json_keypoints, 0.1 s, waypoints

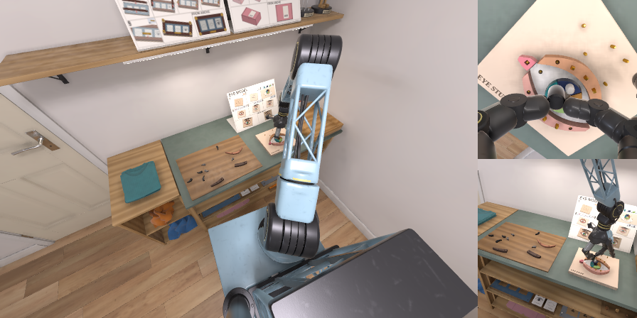R 672 -372 85, 0 1 -100, 78 -63 0, 14, tips 0 -21 158, 30 96 176, 0 16 160, -30 106 172. Camera 8 176 903, 55 -21 -81, -36 -93 0
{"arm": {"points": [671.7, -373.1, 205.2, 658.9, -361.6, 85.2, 685.2, -382.8, 85.1], "thumb": [0.0, -20.8, 158.3], "index": [30.3, 95.6, 176.2], "middle": [0.0, 16.3, 160.5], "ring": [-30.3, 105.5, 171.9]}}

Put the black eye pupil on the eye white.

{"arm": {"points": [668.2, -392.8, 204.0, 660.9, -386.1, 84.0, 676.5, -398.6, 84.0], "thumb": [0.0, -12.9, 154.1], "index": [30.3, 95.2, 176.4], "middle": [0.0, 3.4, 153.9], "ring": [-30.3, 108.6, 169.8]}}
